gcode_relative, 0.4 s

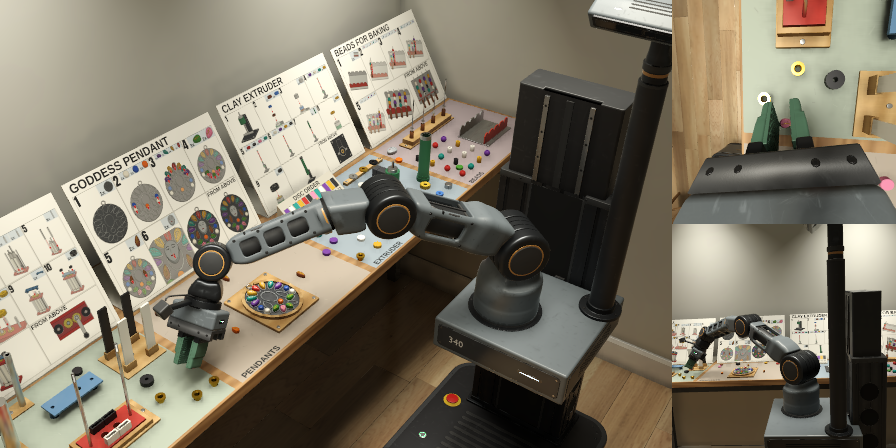R 646 -361 843, 56 11 -82, 19 -98 0, 17. Base. Camera 1348 519 1879, -66 -50 -56, -60 80 0

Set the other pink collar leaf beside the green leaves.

G91 G1 X-40.1 Y23.3 Z5.8 A-0.3 B0.0 C28.5 S15.4
